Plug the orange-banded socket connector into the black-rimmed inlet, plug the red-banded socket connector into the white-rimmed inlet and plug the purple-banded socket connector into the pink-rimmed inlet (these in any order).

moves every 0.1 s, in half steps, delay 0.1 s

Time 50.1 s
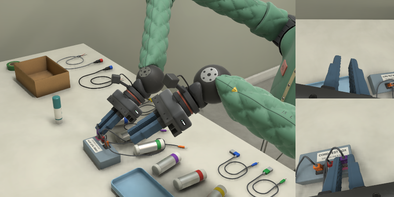C529 R466653471432558456445499584012e526564606 L493620417418552477473500596016e631609347

hold
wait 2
R503502500
R503500500
R503496500
R503494500
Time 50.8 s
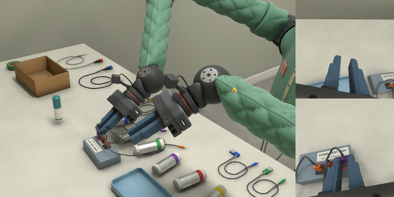C529 R466653471432559456445499584012e526564606 L493620417418552477473501596016e631609347

hold
hold
hold
R503496503
hold
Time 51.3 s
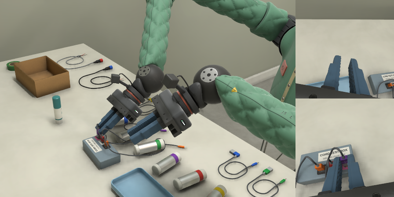C529 R466653470432559456445499584012e526564606 L493620417418552477473500596016e631609347

hold
hold
hold
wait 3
R501500501501500499500
Re498504486
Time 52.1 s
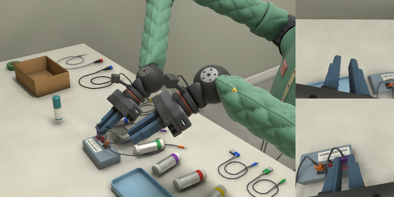C529 R466653471432559456445499584012e526564606 L493620417418552477473500596016e631609347

R501502501500500500500
R503502503
R503502503
hold
hold
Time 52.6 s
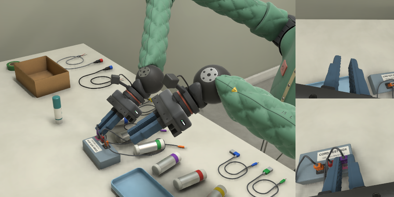C529 R466654471432559456445499584012e526564606 L493620417418552477473500596016e631609347

R503504503
R503508503
R503512503e494512484
R501514501
R501516501
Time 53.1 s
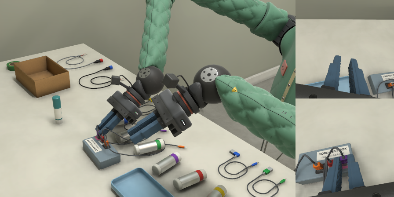C529 R466654471432558456445499584012e525565606 L493620417418552477473501596016e631608347

R501518501
hold
R501512501
hold
hold
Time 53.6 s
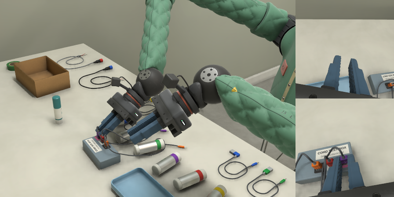C529 R466656471432558456445499584012e525566606 L493620417418552477473501596016e631608347

R503506503
R503502503
R503498503
R503496503
hold
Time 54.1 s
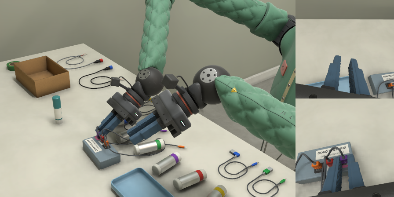C529 R466655471432559456445499584012e525566606 L493620417418552477473500596016e631608347

R503494503
hold
hold
hold
hold
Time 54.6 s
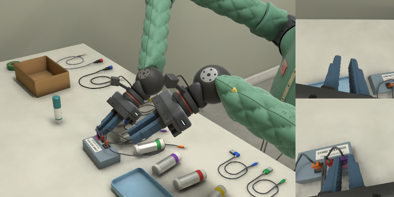C529 R466655471432560457445499584012e525565606 L493620417418552477473501596016e631609347

hold
R503496500
hold
hold
hold
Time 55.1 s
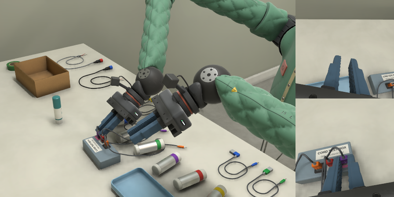C529 R466655471432560456445499584012e525565605 L493620417418552477473500596016e631609347

hold
hold
R503496503500500500510
R503496503500500500504
hold
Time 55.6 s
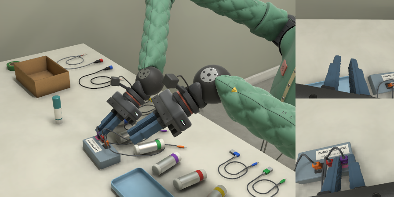C529 R466655471432560456445499584022e525565605 L493620417418552477473500596016e631609347

hold
hold
hold
hold
hold
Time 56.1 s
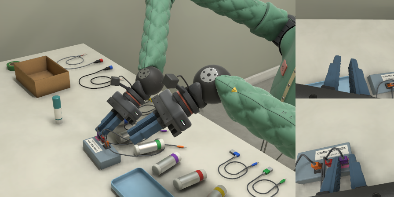C529 R466655471433560456445499584016e525565606 L493620417418552477473500596016e631609347

R514486509e503494495
R526474517e508482506
R538454525e515470516
R545438530e521460524
R543422531e530448525
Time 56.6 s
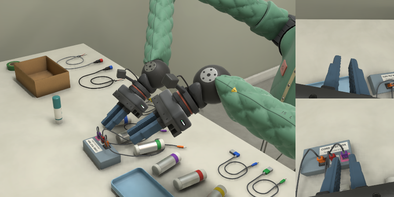C529 R471649474432559456445499584016e527560609 L493620417418552477473500596016e631609347

R541410528e535440525
R537404524e538438522
R534408521e538442519
R527418519e535452515
R523432514e528464510
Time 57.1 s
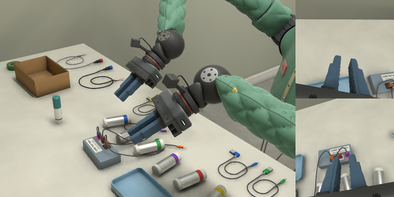C529 R481627480432559456445499584016e538544617 L493620417418552477473500596016e631609347

R514460509e513484502
Re500498494
hold
hold
hold
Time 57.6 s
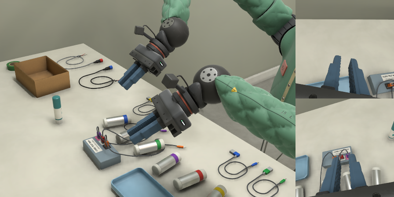C529 R483620481433560456445499584016e542538620 L493620417418552477473500596016e631609347

hold
R503496503
hold
hold
hold
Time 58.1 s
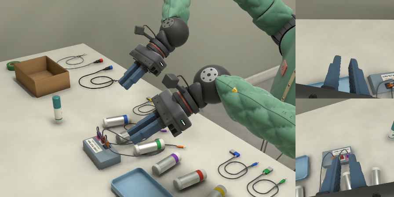C529 R483620482433560456445499584016e542538620 L493620417418552477473500596016e631609347

hold
hold
hold
hold
hold
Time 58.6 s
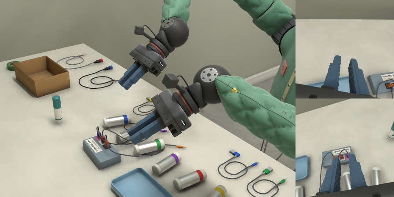C529 R483620482433560456445499584016e542538620 L493620417418552477473500596016e631609347

done
